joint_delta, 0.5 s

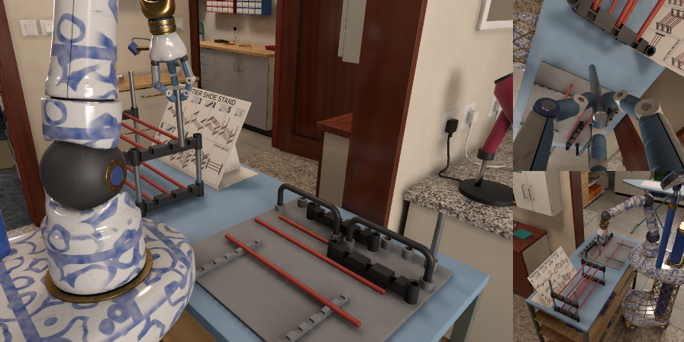R joints -31 11 16 98 -11 65 51, 393 299 1149, 17 1 -99, 99 0 17, 9, tips 0 -12 145, 10 6 145, -12 7 145. Torso joints 580. Base. Camera -104 -541 1366, 62 68 -40, 75 -67 2

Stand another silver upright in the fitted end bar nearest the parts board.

R385556546431465543661505t500521487i473486480m526483480
